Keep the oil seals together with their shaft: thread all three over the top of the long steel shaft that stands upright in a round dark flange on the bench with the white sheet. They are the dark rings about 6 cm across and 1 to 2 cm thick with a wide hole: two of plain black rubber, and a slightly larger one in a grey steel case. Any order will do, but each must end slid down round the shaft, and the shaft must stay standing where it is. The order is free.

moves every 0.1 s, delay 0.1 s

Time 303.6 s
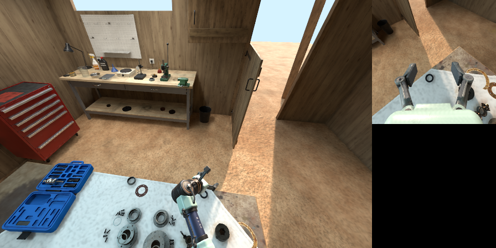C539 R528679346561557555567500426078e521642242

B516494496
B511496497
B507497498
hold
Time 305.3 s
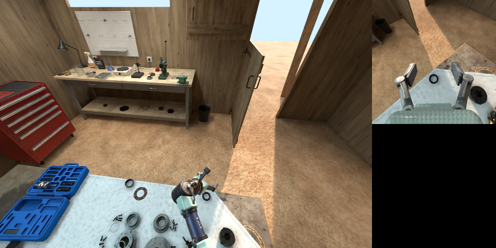C539 R528681345561557555567500426078e521642242

R500521500e500521500
R500520500e500521500
R500522500e500521500
R500521500e500521500
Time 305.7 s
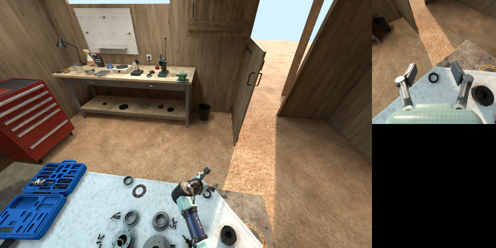C539 R528681345561557555567500426078e521642242

R500520500e500521500
R500519500e500521500
R500521500e500521500
R500520500e500521500
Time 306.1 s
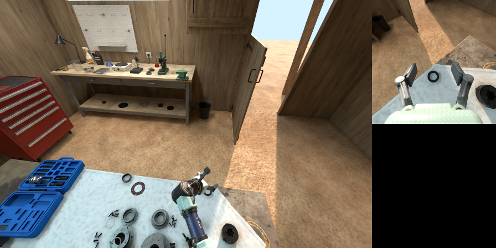C539 R529681345561557555567500426078e521643242

R500522500e500521500
R500521500e500521500
R500521500e500521500
R500520500e500521500
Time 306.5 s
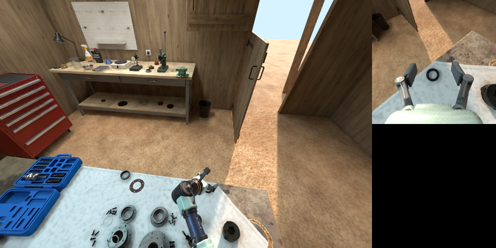C539 R529681345561557555567500426078e521642242

R500520500e500521500
R500518500e500521500
R500513500e500520500
R500507500e500513500
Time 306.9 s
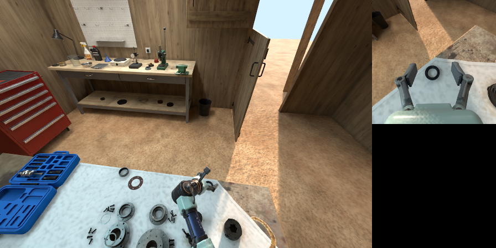C539 R528681345561557555567500426078e521642242

R500503500
hold
hold
hold
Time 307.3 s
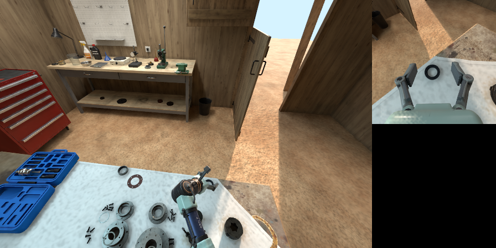C539 R528679345561557555567500426078e521642242

hold
R501505504
R502510507
R503517510
R504524510
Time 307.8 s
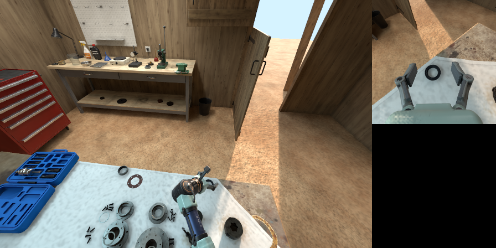C539 R529682347561557555567500426078e520640245

R503527506
R500527502
R499522500
R499518500
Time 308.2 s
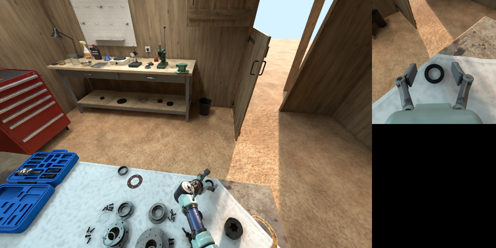C539 R530692350561557555567500426078e520637249

R500511500
R500507500
hold
hold
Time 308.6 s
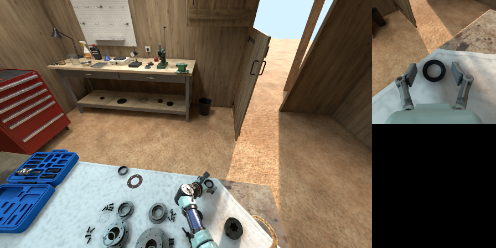C539 R530697350561557555567500426078e519636251

hold
R500500500500500500474
hold
hold
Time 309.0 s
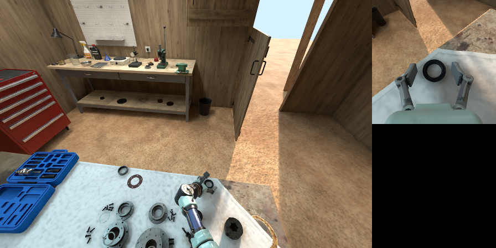C539 R530697350561557555567500426076e519636251

hold
hold
hold
hold
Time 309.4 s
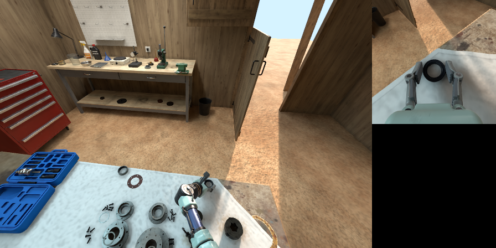C539 R530697350561557555567500426053e519635251

hold
R500494500
R500486500
R500474499
R500463498
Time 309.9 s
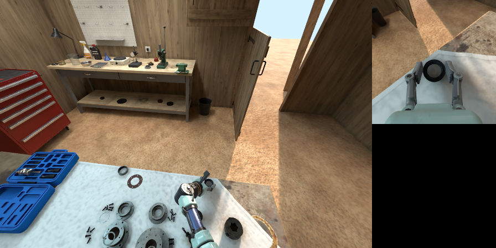C539 R530695350561557555567500426053e519637250

R501456495500499500500
R502454493
R503452490500498499500
R503451489500498499500
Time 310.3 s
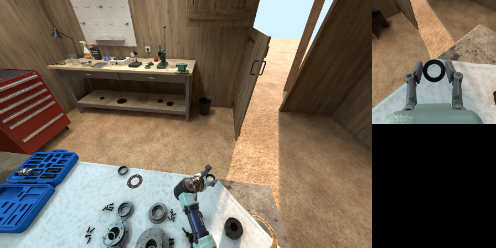C539 R530675347559558556568500427053e522642242

R503451487500498499500
R503452487500498499500
R503450487500498500500
R504451486500498500500
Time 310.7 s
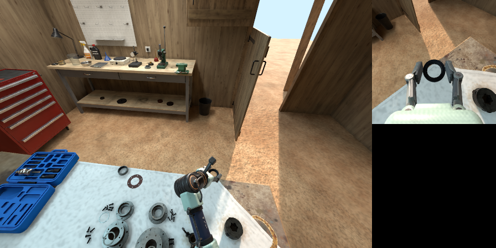C539 R531657343557558558571500430053e523644239

R504452485500497499500
R504453484500497499500
R504456482500497499500
R504460481500497499500
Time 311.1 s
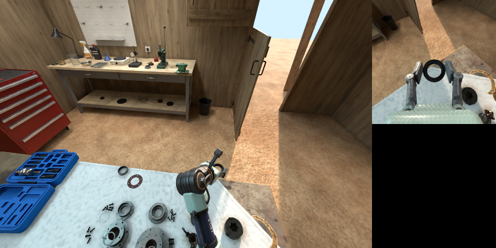C539 R533636336554558561575500433053e523644240

R504470484500498500500
R503482489500499500500
R502491494
hold
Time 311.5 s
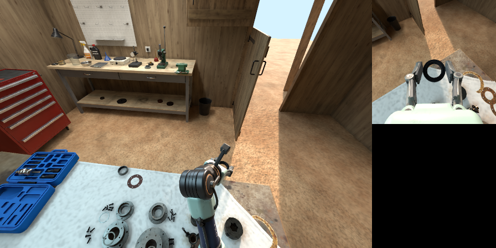C539 R534623329552557563577500437053e523643241

hold
hold
B499501499
B496506494
R500500500 B492512487
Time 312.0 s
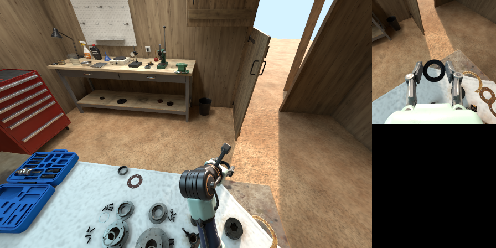C539 R534623329552557563577500436053e522643241

B487519481
B483526474
B479532468
B475538462
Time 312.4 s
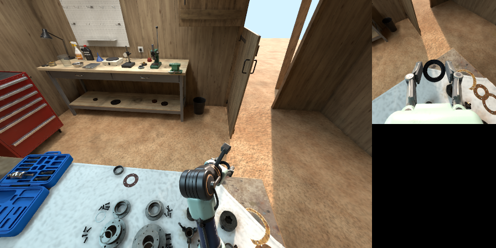C539 R534622329552557563577500436053e522643241

B472542457
B470547452
B467552447
B465555444
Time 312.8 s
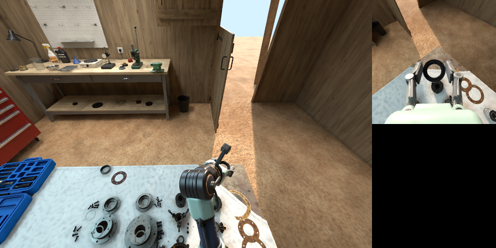C539 R534622329552557563577500436053e522643241

B464558442
B463561440
B462562438
B461562437
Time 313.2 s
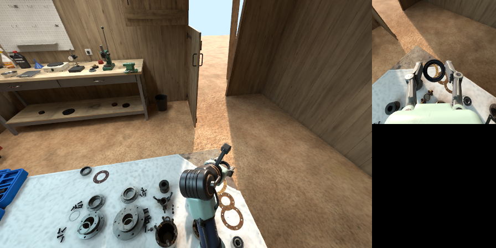C539 R534623329552558563577500436053e523643237

B461562437
B462561439
B463561440
B464558442
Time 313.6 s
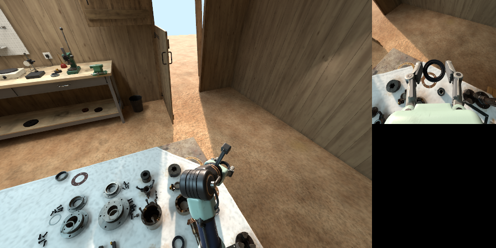C539 R534622329552558563577500436053e522643241

B466555444
B468551448
B470547453
B473541459
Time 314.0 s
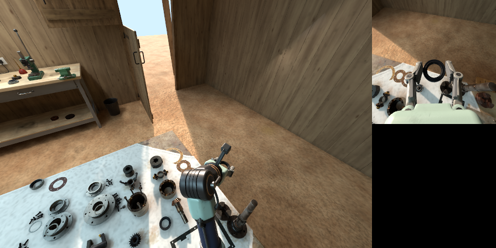C539 R534623329552558563577500436053e523643238

B477535464
B480530469
B484524475
B489517482
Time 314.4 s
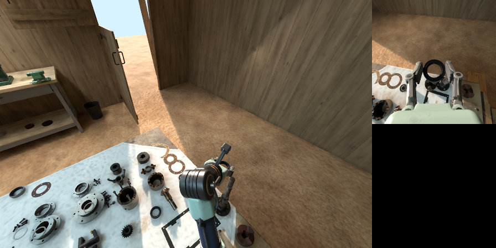C539 R534623329552558563577500436053e523643240

B493511489
hold
hold
hold
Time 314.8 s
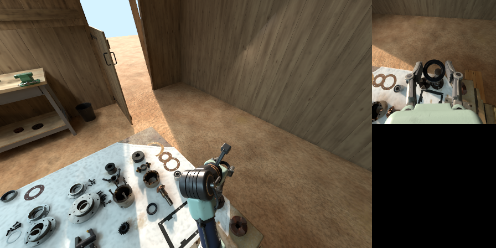C539 R534623329552557563577500436053e522643241

hold
hold
hold
R502501499
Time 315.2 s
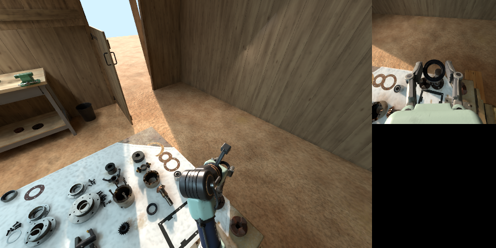C539 R534623329552557563577500436053e522643241

R504503498
R506506497
R507509497
R505513498
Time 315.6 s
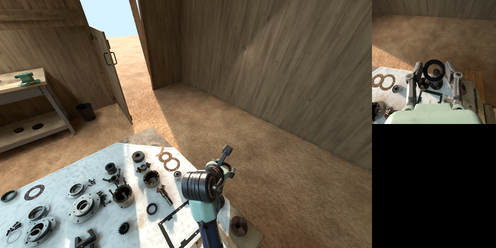C539 R536624328552557563577500436053e523644240

R503516499
R501517500
R500519499
R499524500
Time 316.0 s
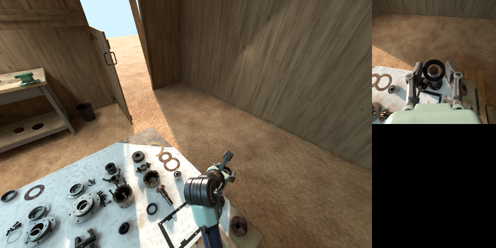C539 R537631328552557563577500436053e525646236

R500530500
R500534500
R500537499
R500538499
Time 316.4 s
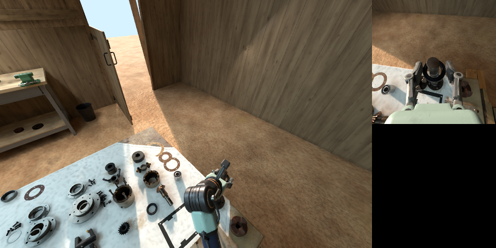C539 R537644328552557563577500436054e527649230

R500537500
R500535500
R500532499
R500526499
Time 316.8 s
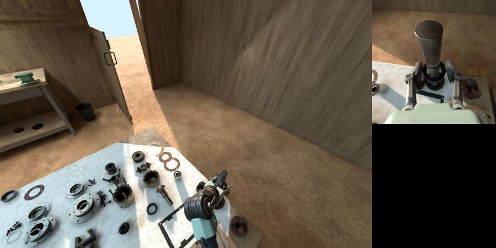C539 R537661328552557563577500436054e530652222

R500520500
R499512500
R500506500
R500503500
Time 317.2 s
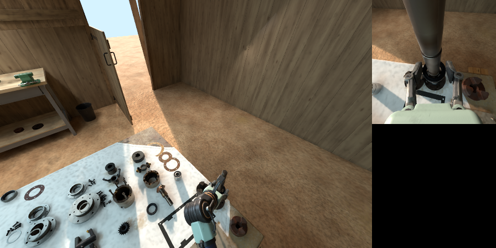C539 R537667327552557563577500436054e530652220

hold
hold
hold
R500500500500500500524
hold
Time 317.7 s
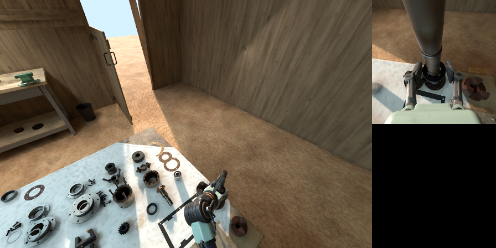C539 R537667327552557563577500436054e530652220

hold
hold
hold
hold
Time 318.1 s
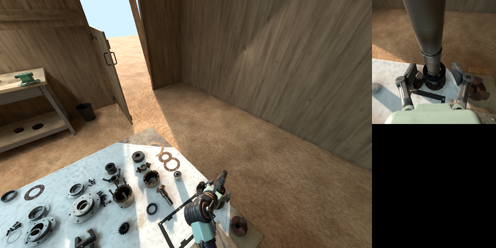C539 R537667327552557563577500436078e530652220

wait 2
R495498494
R489495486
R479492476
R470490471500499500500
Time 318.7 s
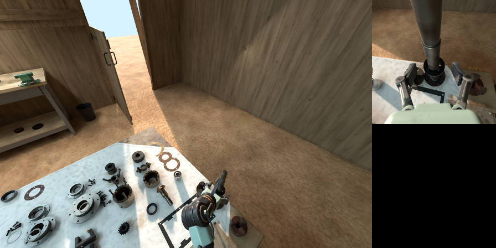C539 R534666324552557563577500436078e530653219

R460493473500495500500
R455499481499490500500
R450505492499486500500
R446509500500483500500
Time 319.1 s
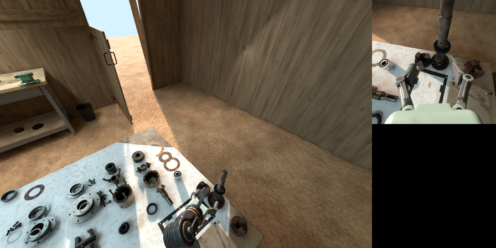C539 R517664314546558568583500444078e529654213

R443510504500481500500
R443508504500480500500
R442505505500480501500
R441502504500479501500
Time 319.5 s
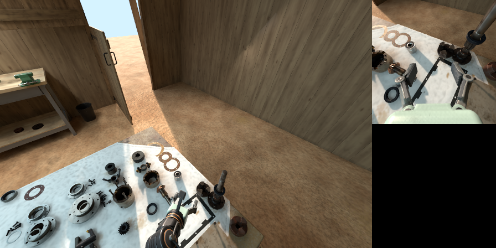C539 R494667315527557577595499468078e526653213

R442501504500479501500
R442503504500479501500
R443509504500480501500
R447516504500481500500
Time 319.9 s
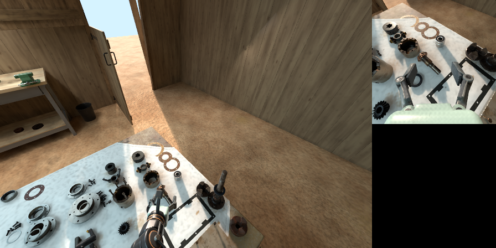C539 R470668317504557582600500495078e521652216

R456526503500484500500
R466532502500488501500
R479529501499492501500
R489520500499495501500
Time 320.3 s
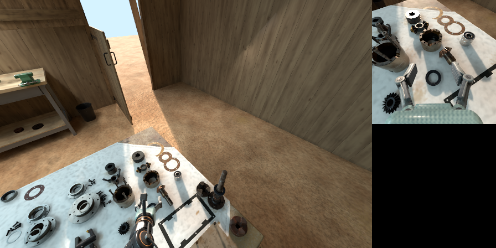C539 R453679318488557581599499515078e516650219

R496512500
R498506500
hold
hold
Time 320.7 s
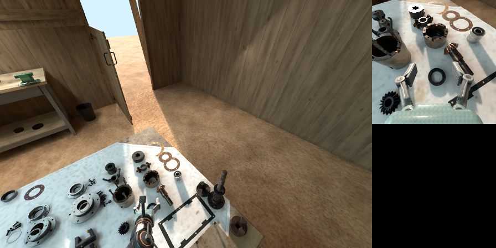C539 R451684318486558580598500518078e515650219

hold
R502505499
R504512498501500500500
R505520497
R504524497
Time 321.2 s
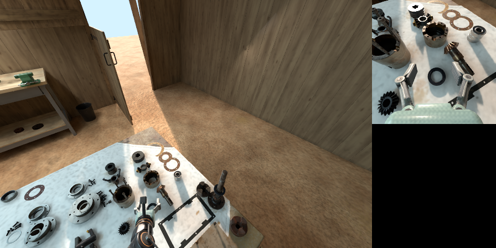C539 R452686318485557581598500518078e516650219

R502523499
R501520499
R500513500
R500507500
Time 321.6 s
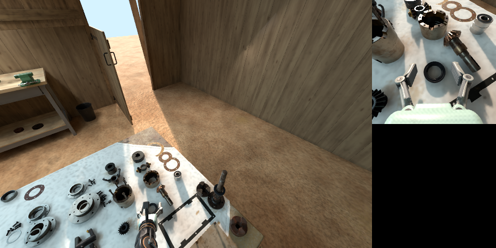C539 R453696317486557581598500518078e516650218

hold
R500501500
R500500500500500500474
hold
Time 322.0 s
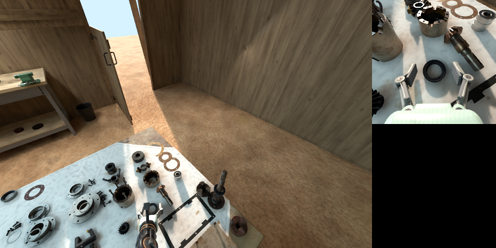C539 R453697317485557581598500518078e516650219

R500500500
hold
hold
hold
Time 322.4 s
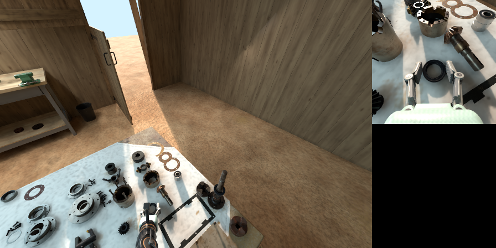C539 R453697317485557581598500518054e516650219

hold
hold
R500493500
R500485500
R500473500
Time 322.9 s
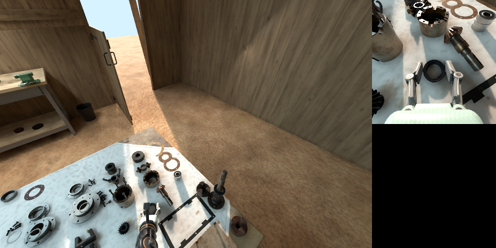C539 R453696317485557581598500518053e516650218

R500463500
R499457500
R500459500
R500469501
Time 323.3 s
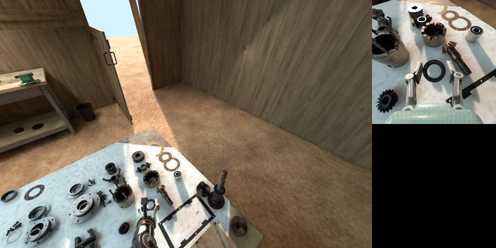C539 R453680317485557581598500518054e517651218

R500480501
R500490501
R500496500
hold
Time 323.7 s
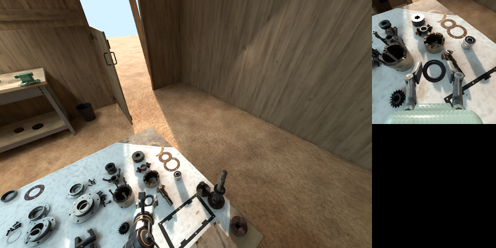C539 R453672317485557581598500518055e517650218

hold
R504494501500501500500
R510487501500503500500
R519476503500506501500
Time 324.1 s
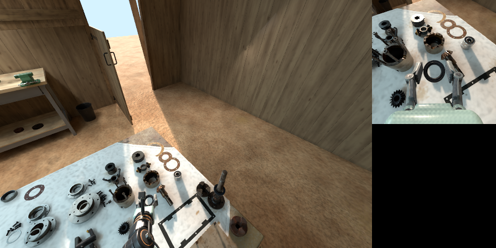C539 R453671317486557581598500517053e517650218

R528467504500508500500
R534462505500510500500
R536461505500511500500
R538460505500512499500
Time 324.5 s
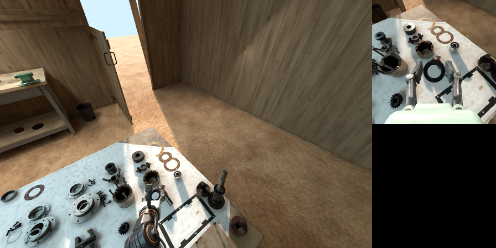C539 R466657318495557582600501505053e518650219

R539460506500512499500
R539462506500513500500
R542462506500513500500
R543464507500514499500
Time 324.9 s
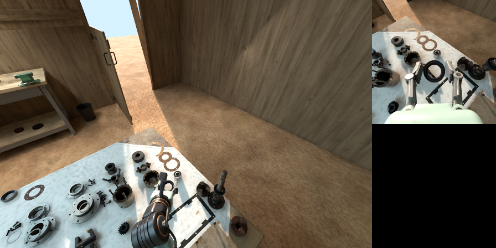C539 R480642320507557582600501491053e517649223

R544467507500514499500
R547470507500515499500
R548475506500515500500
R551480507500516500500
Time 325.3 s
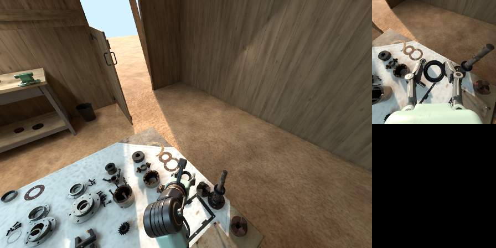C539 R501627323524557578595501470053e517646232

R554487507500517499500
R554494507500517499500
R553498507500516500500
R548501507500515500500
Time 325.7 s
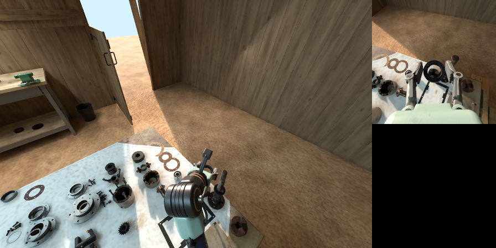C539 R522623326541558571586501449053e521644237

R540503506500512499500
R524506503500508499500
R511507501
R504507500
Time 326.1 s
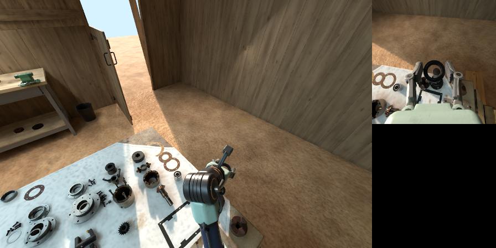C539 R536624328551558564578501437053e524644239

R501504500
R500502500
R499501500500501500500
R500500500
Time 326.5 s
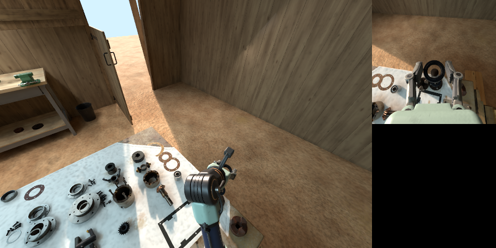C539 R537626328552557564578500437053e525645238

R500499500500500500500
hold
R500500500
R500502500
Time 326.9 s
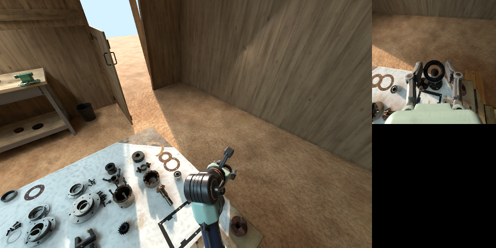C539 R537626328552557563577500436053e524645238

R500505500
R501509500
R501512500
R501516500
